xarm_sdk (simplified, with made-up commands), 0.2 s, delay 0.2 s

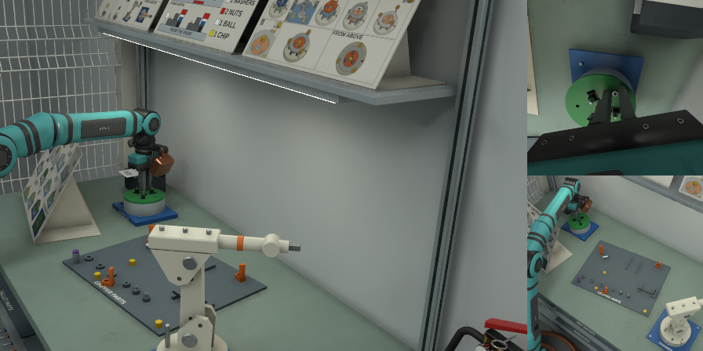R 883 6 77, 0 0 -100, 100 1 0, 15. Base. Camera -455 -1405 797, 78 54 -33, 58 -81 4
arm.set_servo_cartesian([882.9, 6.4, 77.5, -179.7, 0.0, 90.6])
arm.set_gripper_position(115)
base.move(0.0, 0.0, 0.0)

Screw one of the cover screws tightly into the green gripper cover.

arm.set_servo_cartesian([883.1, 6.2, 77.8, -180.0, 0.0, 150.7])
base.move(0.1, 0.1, 0.0)
